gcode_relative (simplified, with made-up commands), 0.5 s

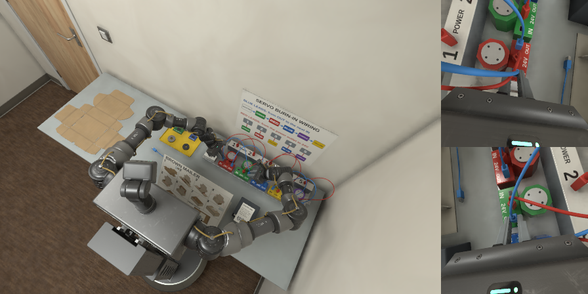R 569 -247 71, 1 59 -81, 100 -1 0, 14. L 569 -46 71, 0 -57 -82, -100 1 -1, 14. Base. Camera -38 -296 1404, 44 20 -88, 51 -86 6

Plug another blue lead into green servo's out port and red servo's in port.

T1 G91 G1 X0.6 Y-0.1 Z-12.5 A0.0 B0.0 C0.0 S0.0
T2 G91 G1 X-0.2 Y0.4 Z-11.6 A0.0 B0.0 C0.0 S0.0
